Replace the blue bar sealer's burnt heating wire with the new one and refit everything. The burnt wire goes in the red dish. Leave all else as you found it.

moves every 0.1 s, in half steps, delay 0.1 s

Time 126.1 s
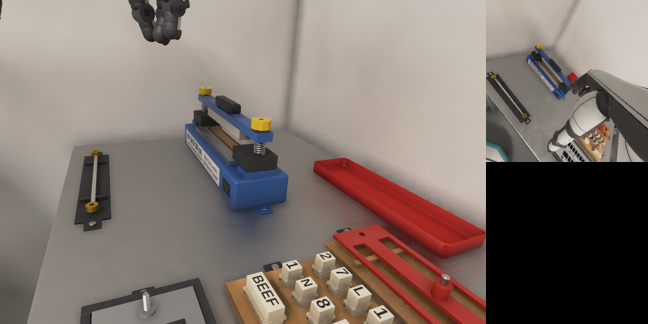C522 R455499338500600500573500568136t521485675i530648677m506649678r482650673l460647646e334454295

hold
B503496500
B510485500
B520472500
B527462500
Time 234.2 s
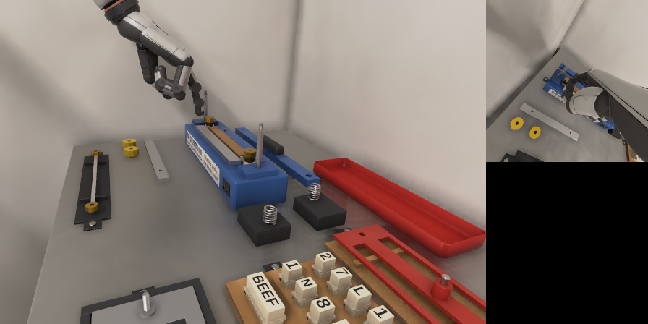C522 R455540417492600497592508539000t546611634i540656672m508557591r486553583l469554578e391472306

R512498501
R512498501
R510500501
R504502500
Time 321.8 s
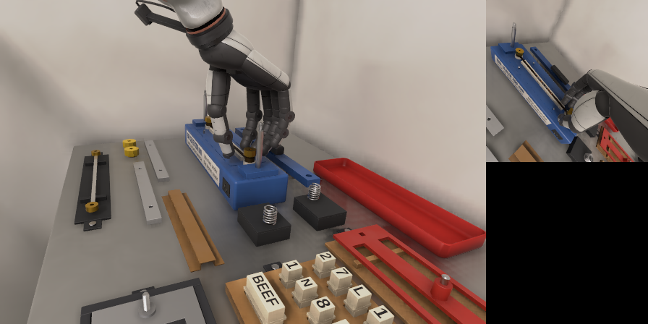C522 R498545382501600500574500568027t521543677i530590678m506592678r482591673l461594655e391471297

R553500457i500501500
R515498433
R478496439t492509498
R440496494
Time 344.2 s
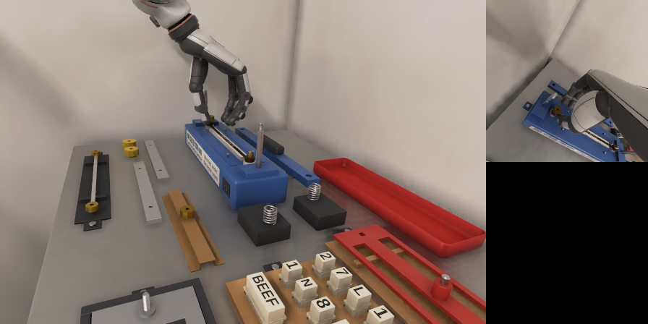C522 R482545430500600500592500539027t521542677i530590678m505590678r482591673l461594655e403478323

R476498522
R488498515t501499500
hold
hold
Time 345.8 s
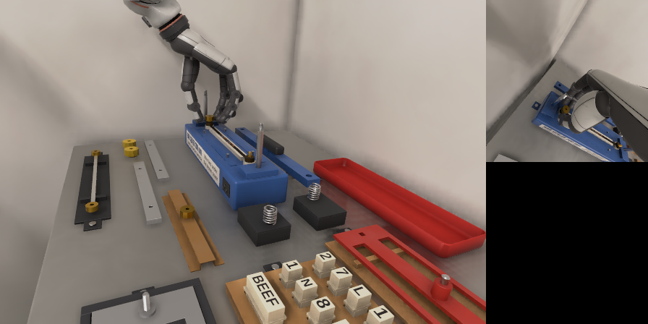C522 R478545434500600500592500539026t521543677i530590678m505590678r482591673l461594655e402478324

Rt500505500i500495500m500495500r500494500l500494500
Ri500495500m500495500r500494500
Rt500504500i500494500m500495500r500494500l500494500
Rt500501500i500499500m500495500r500494500l500494500
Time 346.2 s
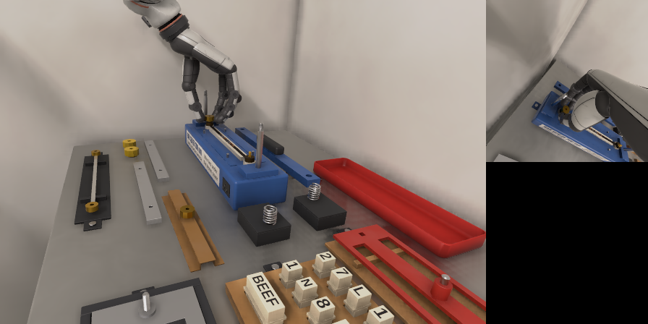C522 R478545434500600500592500539017t521547677i530586678m505585678r482585673l461588655e401478324

Rt500499500m500495500r500494500l500494500
Rt500503499i500496499m500499499l501495500
Rt501508498i500493498
R498498498500498500500t501509498m500499499
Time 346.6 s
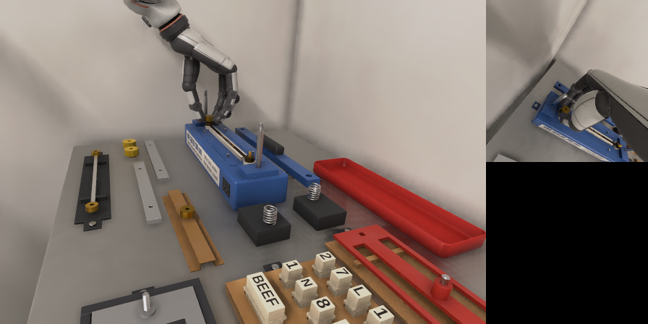C522 R478545434500600500592500539015t521547677i530585679m505582678r482578673l461581655e401478324

R498496498500490500500t501509498i499493498m501498499
R500496496502480500500m501497499r500499500
R500498496502474500500t500508498
R498498496500474500500t500510497i499492497m500496498
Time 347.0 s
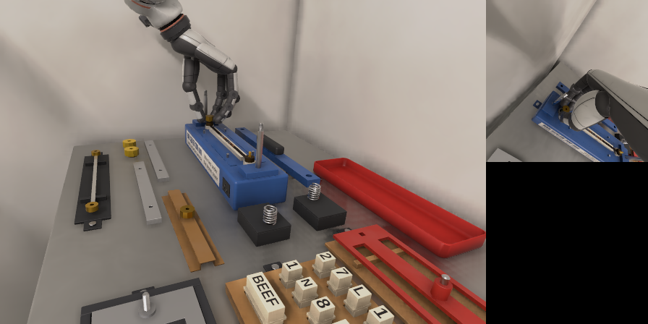C522 R478545434500600500588500548012t522549676i530583678m506583678r482578673l461580655e401478323

R498498496500474500500t501511496
R498496496502476500500t501512496
R498494496502486500500
R498492496t501511497i500491497
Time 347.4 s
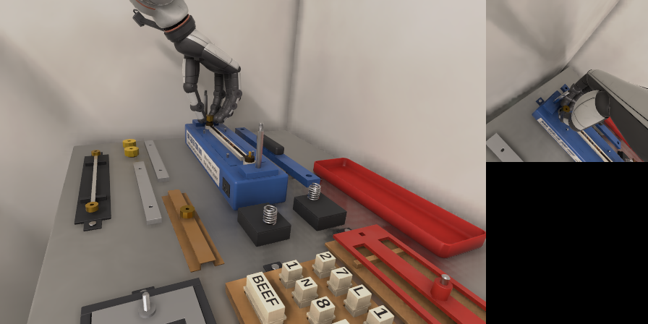C522 R478545434500600500577500564012t522550676i530584678m505583678r482577673l461580655e402477320

R498490498t500508498i500492498
R500488498t500506498i500493498m500497499
R500486498
R500482498i499494498
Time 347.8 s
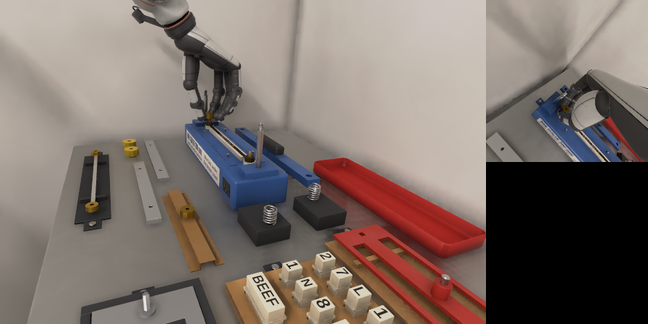C522 R478543434500600500577500564012t521549676i531583678m505582678r482577673l461580655e401477320

R500478498t501508498
R498480496
R498488496
hold
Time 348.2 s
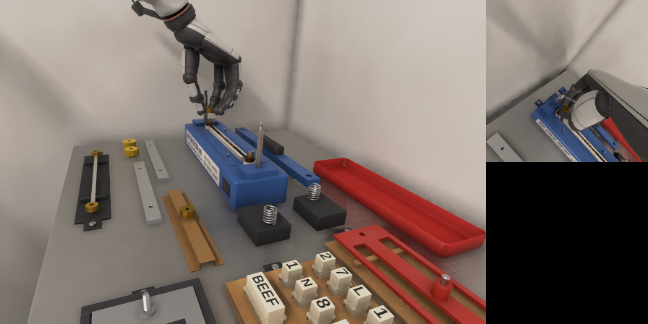C522 R478539434500600500577500564012t522549676i530583678m505582678r482577673l461580655e401476320

hold
R500498498
hold
hold
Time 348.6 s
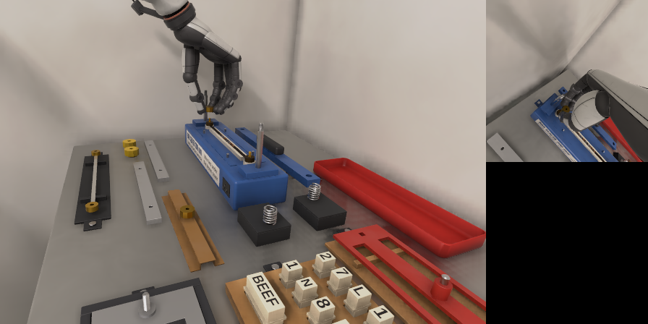C522 R478539434500600500577500564012t522549676i530583678m505582678r482577673l461580655e401477320

hold
R498498476500502500500
R495498451500506500500
R494498425502510500500
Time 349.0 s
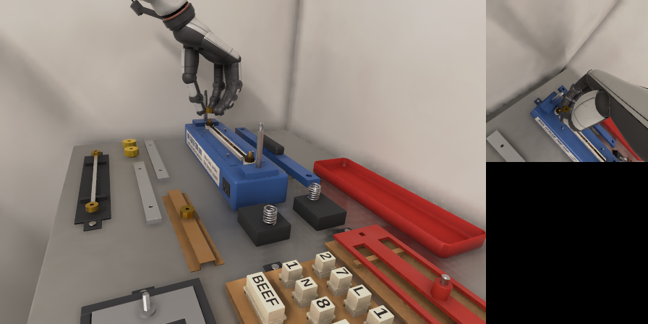C522 R477540431500600500578500563012t522549676i530583678m505582678r482577673l461580655e401476319

R495500411500514500500t500508498
R494500399500516500500
R492500399498516500500t500509498i499493498
R492500397498516502500t501511497m501497499
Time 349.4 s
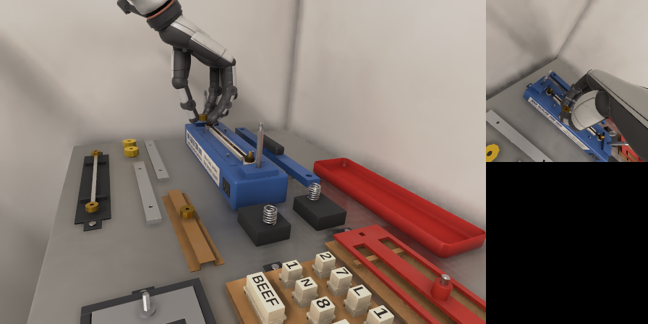C522 R476540411500600501584499554012t521549676i530583678m505582678r482577673l461580655e393472305

R492500399498514502500t501512497i499492498
R492500399496514500500
R492504401496514500500i499491497
R492518403498512502500
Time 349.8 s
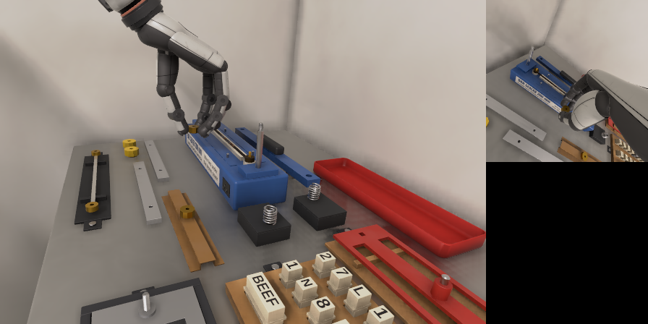C522 R474540390501600501589499545012t521550676i530583679m506583678r482577673l461580655e383471290

R491532407498508502500
R492548417
R493560427
R495560453
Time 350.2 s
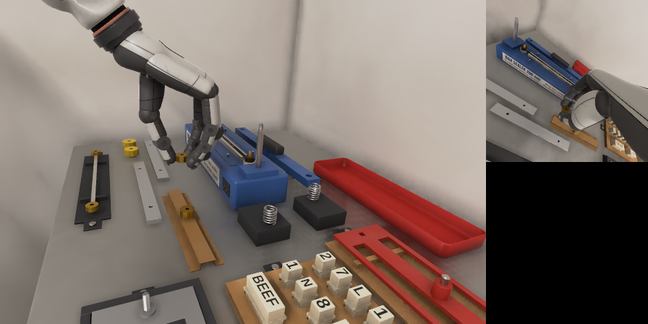C522 R472549371500600502591499540012t521550676i530583678m506583678r482577673l461580655e372473280

R496554478
R499544492
R500530498t500507498i500494498m500497499
R500514500t500508498
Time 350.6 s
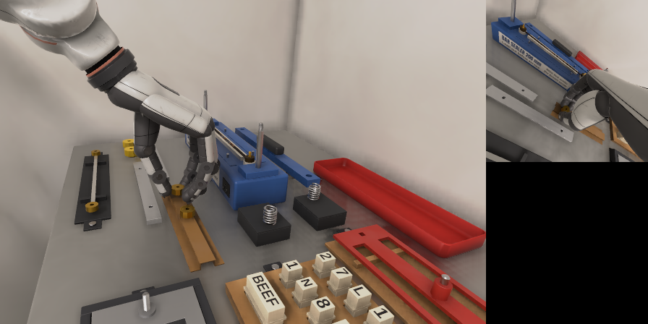C522 R472560366500600501591500540012t521550676i530583678m506583678r482577673l461580655e369473278

Rt500507498
hold
R500500498t501509497i499493498
Rt500506498i499495498m500498499
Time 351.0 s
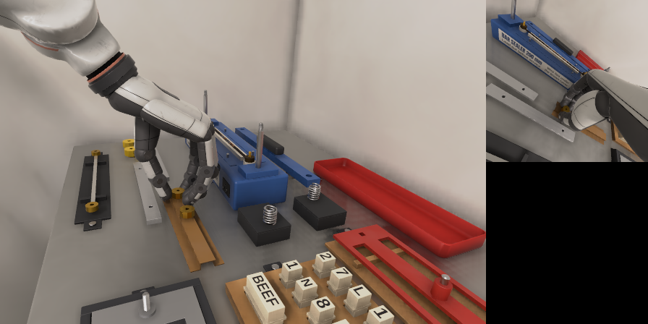C522 R472561366500600500591500540012t521549676i530583678m505583678r482577673l461580655e370473279

Rt500502500i500499500m500499500
Rt500499500i500501500m500501500l500501500
Rt500499500i500501500m500502500r500502500l500502500
Rt500498500i500502500m500502500r500503500l500503500
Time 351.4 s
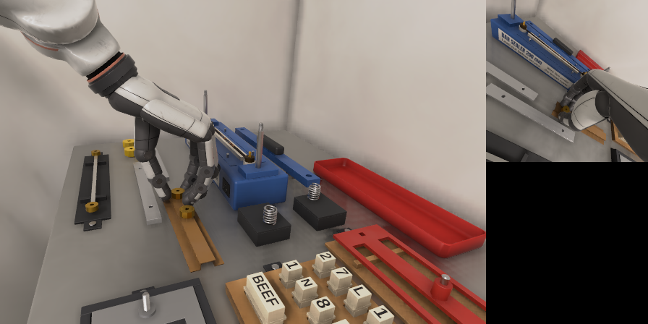C522 R472561366500600500591500540015t521548677i530584679m505583678r482577673l461581655e370473279

Rt500498500i500503500m500503500r500504500l500503500
Rt500495500i500507500m500506500r500508500l500507500
Rt500495500m500506500r501509499l500511500
Rr500512500l500510500
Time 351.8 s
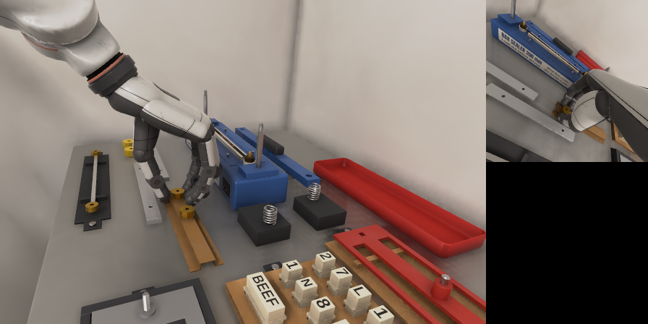C522 R472561366500600500591500540021t521545677i530587678m505587678r482582673l461585655e370473279

Rr500507500
R500496500
R500480500
R500460502
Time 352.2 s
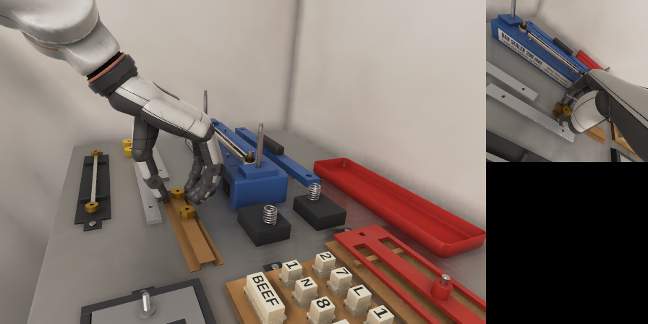C522 R472560366500600500591500540028t521542677i530592678m505591678r483592673l461595655e370473279

R500446518
R500442540
R500446562
R498454574500502500500
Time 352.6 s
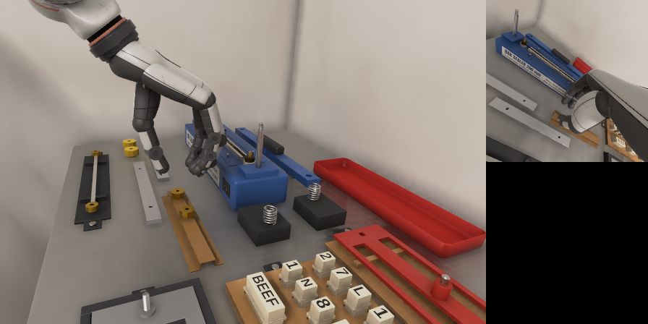C522 R472549372500600500592500540028t521542677i530592678m505591678r483592672l461595655e371473279

R498460576
R497464566500502500500
R499472550
R499480534
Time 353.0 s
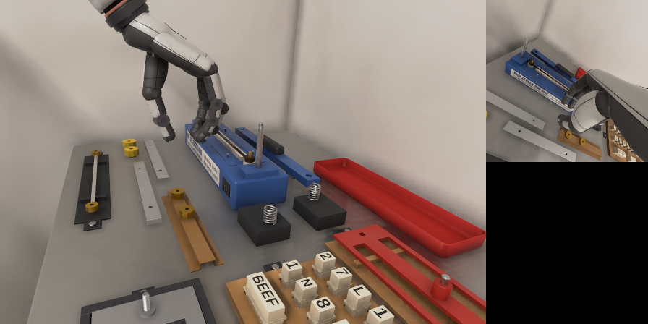C522 R471540387500600500592500539028t521542677i530592679m505591678r483592672l461595655e380471286

R498490516
hold
hold
hold
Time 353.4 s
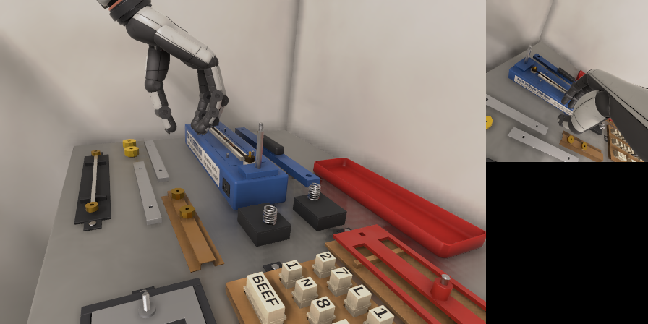C522 R471539391500600500592500539028t521542677i530592679m505591678r483592672l461595655e382471289

Rt500498500i499502500m500499499
Rt500487503i498516503m501489492r500493496l500498499
Rt500467503i496537502m502474467r501474478l504482492
Rt500454500i493548498m503473445r503466453l508466471
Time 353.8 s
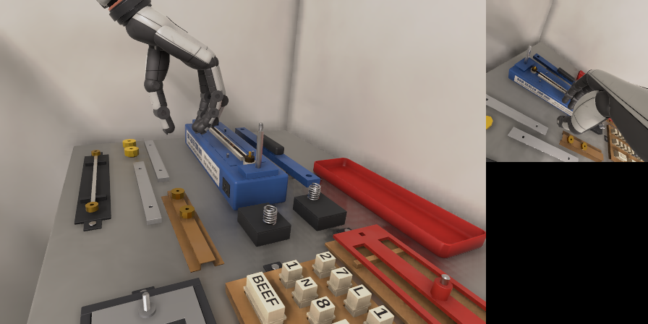C522 R471539391500600500592500539038t521534678i529602681m506584672r483587670l462593654e382471289

Rt500457496i493539495m502485442r503474433l509464446
Rt501474495m501496468r502492449l503479444
Rm501498488r500501473l501497463
Rm500501495r500502494l500502485
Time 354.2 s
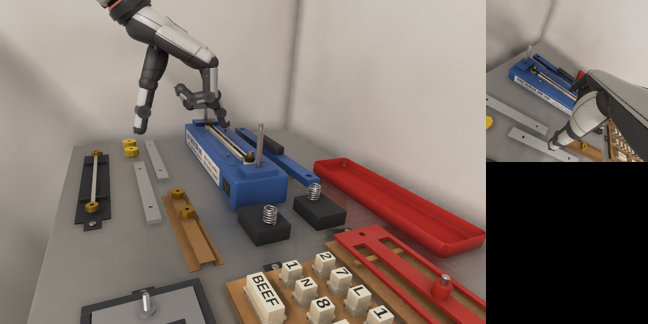C522 R471539391500600500592500539096t521486676i522647677m508561611r486556599l470553594e382471289

Rr500500497
Rr500500498l501500498
Rm500500499
Rt500509502i500497501
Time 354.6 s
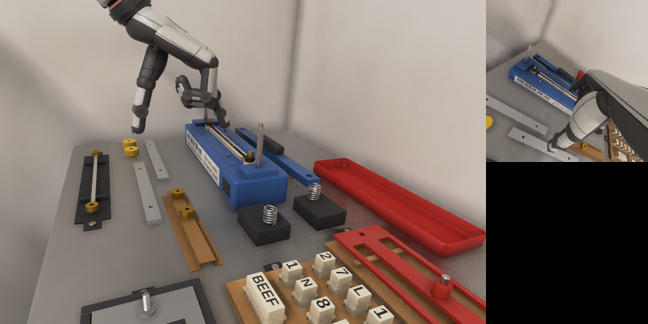C522 R471539391500600500592500539098t522485675i521647677m508562606r486557594l470555586e382471289

R503500508t500514502i500492501
R504502517t500517501i500488501
R504502522t500513500i500488500
R504502522t500511500i500489500
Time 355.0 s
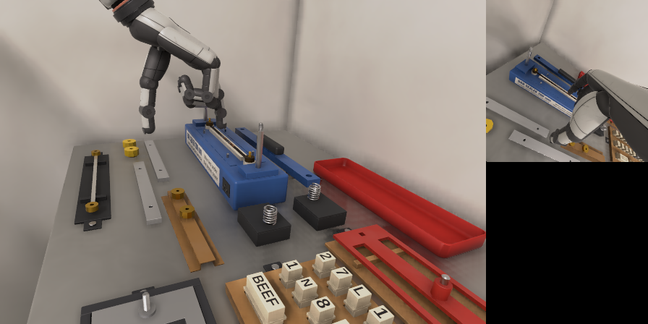C522 R472539393500600500592500539076t522501677i521635678m508562606r486557594l470555585e383471290

R504502522t500512500i500489500
R504502521t500514500i500489500
R504500521t500511499i500489500
R504500521t500509495i500489497
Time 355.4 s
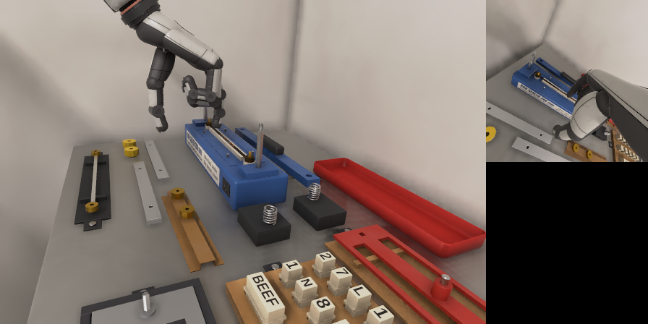C522 R473540398500600500592500539054t522516677i522621678m508562606r486557594l470555585e386471294

R504502521t500508489i500488490
R504502522t500509484i501488482
R504500522t500504490i502489482
R504502522t501504490i502490489
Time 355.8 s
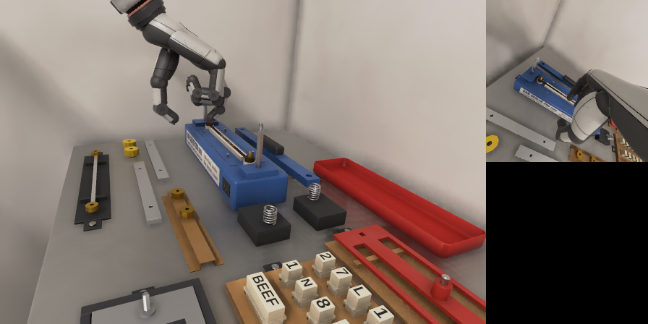C522 R473540403500600500592500539033t522528663i522604664m508562606r486557594l470555585e389471298

R504500521t502508493i502490496
R504502521t502513494i501494499
R504500521t501510498i500495500
R504502521
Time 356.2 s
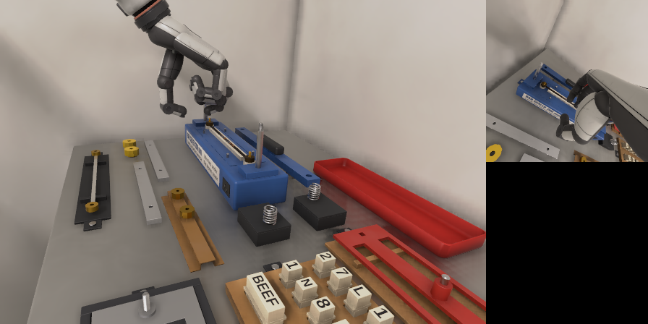C522 R474541409500600500592500539018t524539655i525593656m509562605r486557594l470555585e391472303

R504502521t499495500i500497500l500501499
R504500521t500497499i501495498m500500498r500501497l500501498
R504500521t500501500i500499500m500501500r500501500l501500500
R504500522t500504499i500498499r500500499l501500500
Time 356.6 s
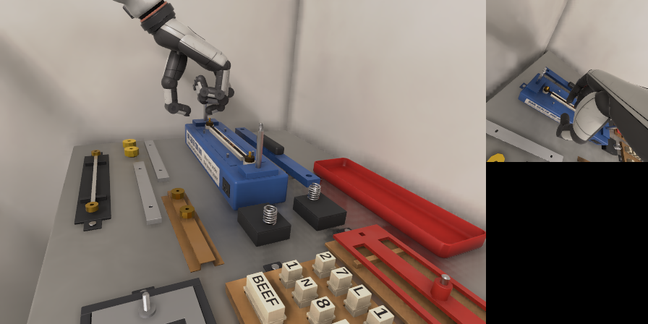C522 R475541414500600500592500539016t524538654i525590656m509561604r486557593l469556584e393472307

R504502522t501503501i500501501m500500502r500500501
R504500522t501502500i500501500m500500501
R504502521r500500501
R504502521t500501500
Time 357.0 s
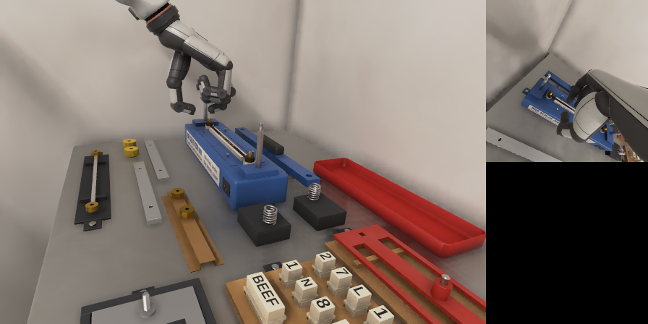C522 R476542419500600500592500539013t525542655i525591657m509562605r486557593l470556584e396473311

R504502519
R504500521
R504500521
R504500521
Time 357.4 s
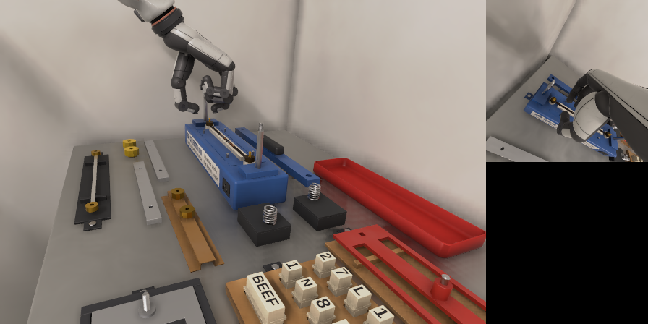C522 R477543424500600500592500539013t525542655i525591656m509562605r486557594l470556584e398475315

R504500521
R504502522
R504500521
R504500521
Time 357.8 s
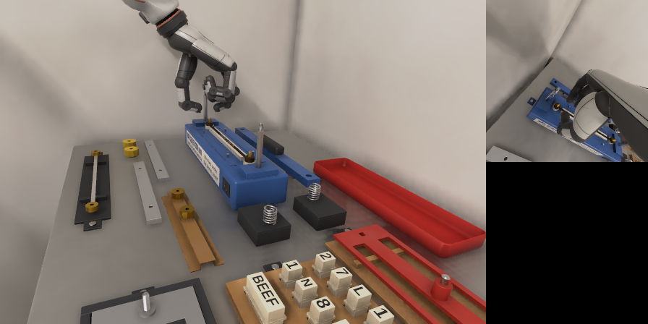C522 R478543429500600500592500539013t525542655i525591656m509562605r486557594l470556584e400476320

R504500521
R502502518
R501498510
hold
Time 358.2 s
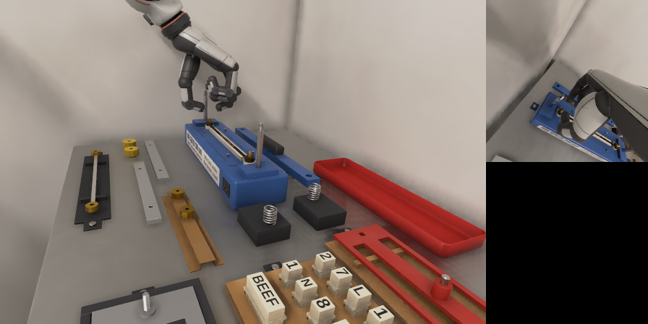C522 R479544434500600500592500539013t525542655i525591656m509562605r486557594l470556584e402478324

hold
hold
hold
hold
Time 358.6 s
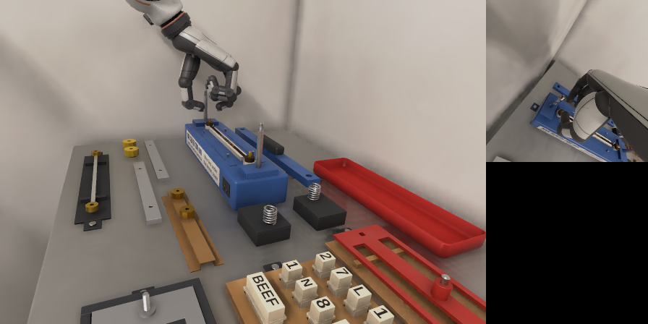C522 R479544434500600500592500539013t525542655i525591656m509562605r486557594l470556584e402478325

hold
R500518496
R500538496
R500540496
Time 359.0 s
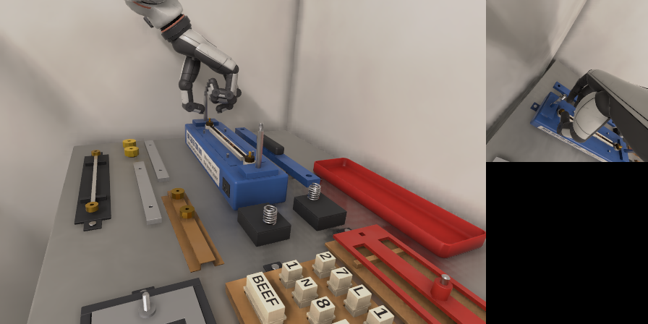C522 R479547434500600500592500539013t525542655i525591656m509562605r486557594l470556584e402478325

R500526496
R500512496
hold
hold
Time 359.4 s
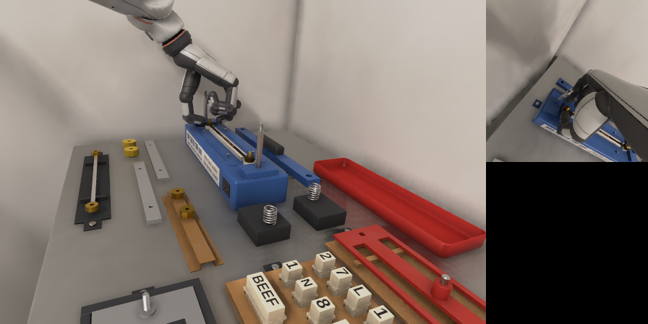C522 R479552434500600500592500539013t525542655i525591656m509562605r486557594l470556584e402478325

Rt500502500i500497500
Rt500505500i500495500
R498498498
Ri501495500
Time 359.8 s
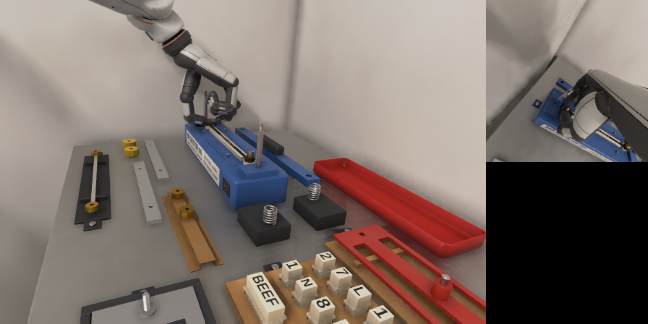C522 R479552434500600500592500539008t525545655i525588657m509562605r486557594l470556584e402478325

Rt500502500i501495500
Rt500502500i501495500
Rt500498500i500495500
Ri500495500
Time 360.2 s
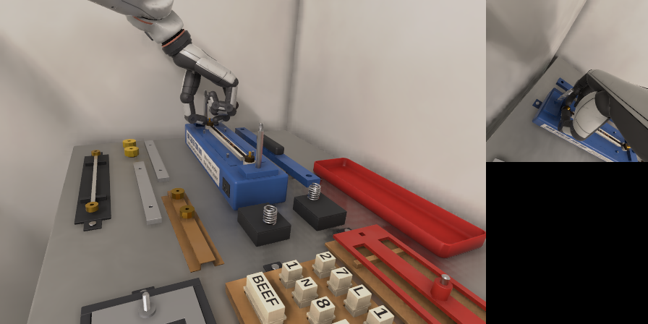C522 R479552434500600500592500539003t525548655i526583657m509562605r486557594l470556584e402478325

Rt500499500i500499500
Rt500503499i500498498m500500499r500500499
Rt500505499m500500495r500500496l500500496
hold
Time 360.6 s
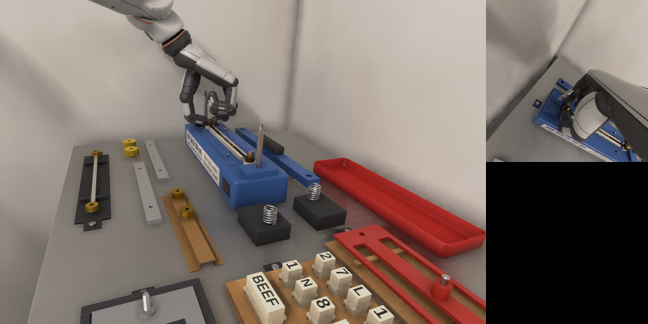C522 R479552434500600500592500539003t525547654i526581656m509562605r486557593l470556584e402478325

Rt500504499i500497499m500500495r500500496
Rm500500496r500500496l501501496
Rm500500496r500500496
Ri501496498m500500496r500501496l501501497
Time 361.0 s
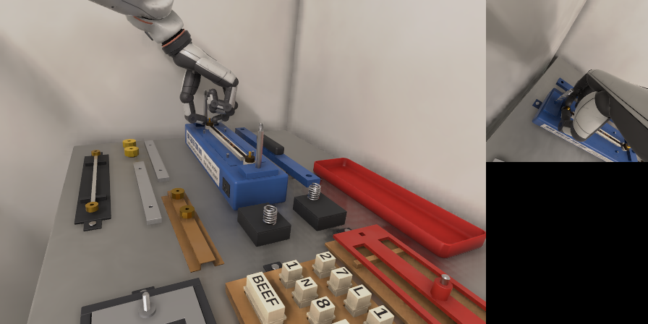C522 R479552434500600500592500539002t524548655i526581657m509562598r486557588l470556579e402478325

Rm500500496r500501496l500501497
Rt501504498m500500496l500501497
Rm500501496r499501497
Rt500505498l500501498
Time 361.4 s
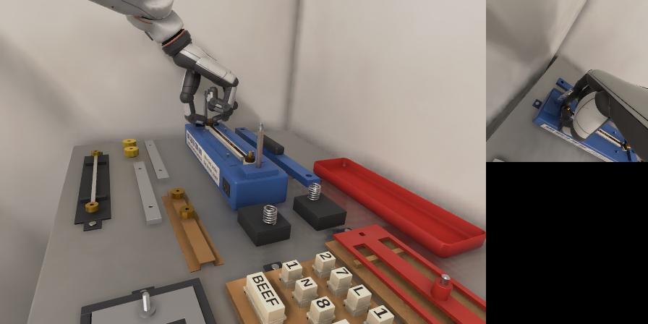C522 R479552434500600500592500539002t525548655i526581657m509562593r486558583l470558575e402478325

Rm500501498r499502498
Rm500501498r500502498l500501498
R500496498i500495498r500502498
R500486496r500502498
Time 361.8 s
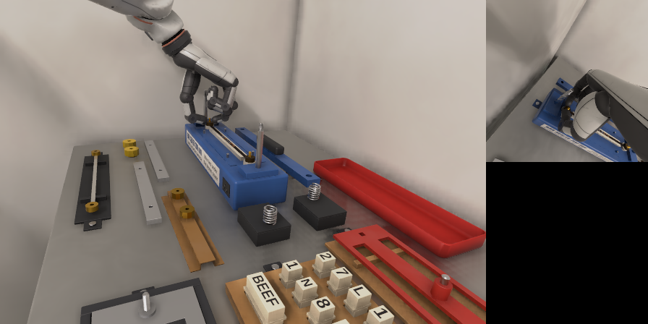C522 R479552434500600500592500539003t525548655i526581657m509564590r486560581l469559573e402478325

R500474496i501495498
R500468496t501506498
R502472496i501495497
R506484499
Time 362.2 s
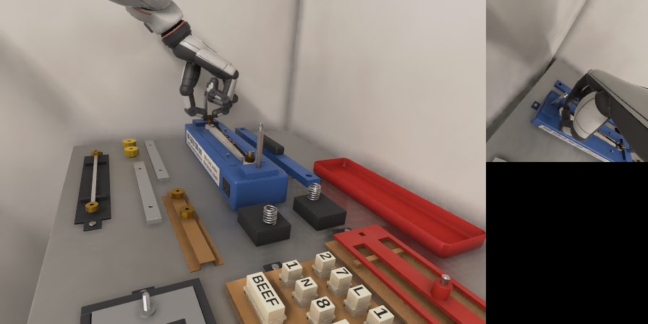C522 R479547434500600500592500539003t525548655i526581657m509564589r486561579l469559572e402478324

R510494501
R508502501
R502504498
R498504498
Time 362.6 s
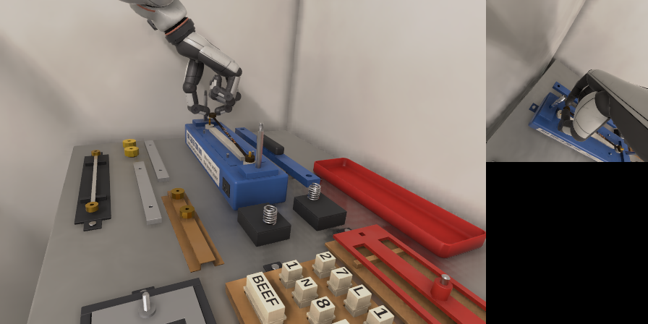C522 R481547434500600500592500539003t525548655i526581657m509564589r486561579l469559572e403479325

R498502498
hold
hold
Rt500503499i501497499
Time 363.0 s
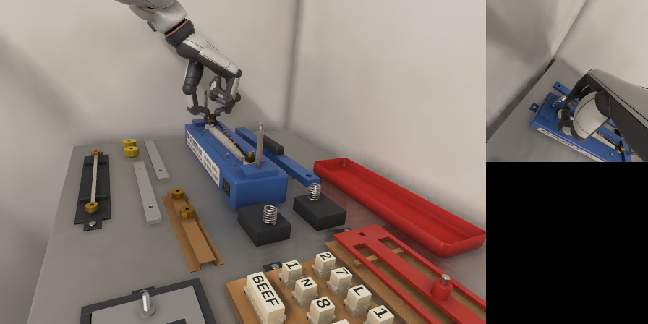C522 R481547434500600500592500539003t525548655i526581657m509564589r486561579l469559572e403479325

Rt500500501i500499500
Rt500499500i500501500
Rt500498500i499502500
R500500496t500497500i500503500
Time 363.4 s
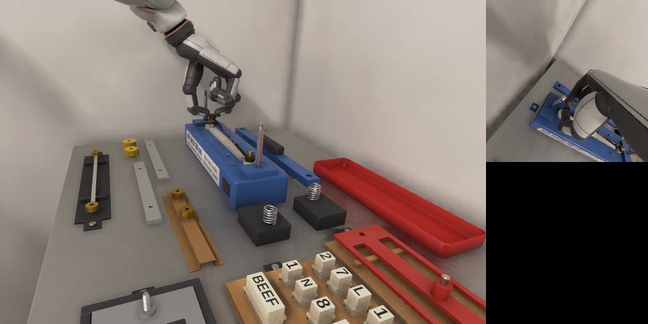C522 R481547434500600500592500539004t525547655i526581657m509564589r486561579l469559572e403479325

Rt500496500i500503500
Rt500496500i499507500m500499506r500497504l501498504
Rt500498500m500499508r500496505l500498505
Rm500500508r500499507l501498508
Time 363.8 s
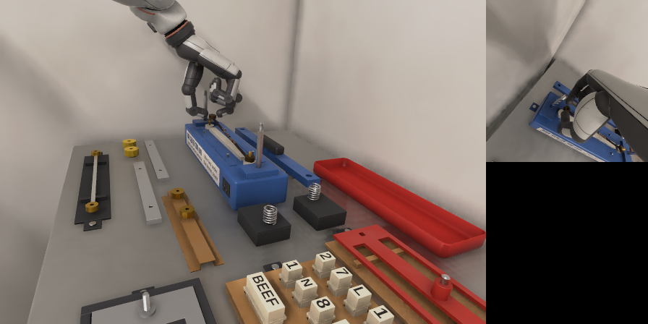C522 R481548434500600500592500539011t525543655i525587657m509563593r486559582l469558574e403479325

Rt500501500m500500508r500499504l501498506
Rm500499507r500500503l500500504
Rr500500503l500500502
R500488498m500500503r500500503l500500503
